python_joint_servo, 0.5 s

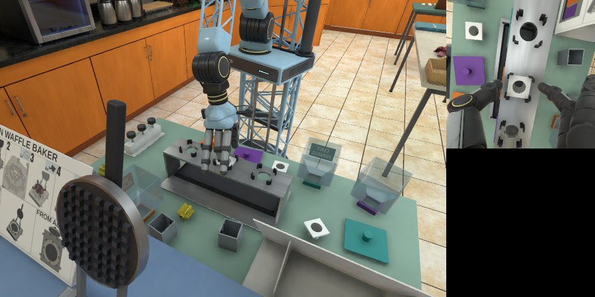R joints -20 36 8 108 15 34 -8, 607 343 195, -7 22 -97, 92 38 2, 72, tips 0 -49 176, 30 124 158, 0 46 178, -30 124 157. Torso joints 516. Camera 1123 800 732, -58 -54 -61, -69 72 2
arm.servo_j([-0.350, 0.634, 0.143, 1.893, 0.266, 0.596, -0.148])
arm.gripper.move(0.072)
arm.move_thumb(0.000, -0.049, 0.176)
arm.move_index(0.030, 0.124, 0.158)
arm.move_middle(0.000, 0.046, 0.178)
arm.move_ring(-0.030, 0.124, 0.157)
torso.move(0.516)

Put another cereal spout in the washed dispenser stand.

arm.servo_j([-0.525, 0.672, 0.196, 1.754, -0.011, 0.683, -0.367])
arm.gripper.move(0.074)
arm.move_thumb(0.000, -0.050, 0.176)
arm.move_index(0.030, 0.125, 0.157)
arm.move_middle(0.000, 0.047, 0.178)
arm.move_ring(-0.030, 0.124, 0.158)
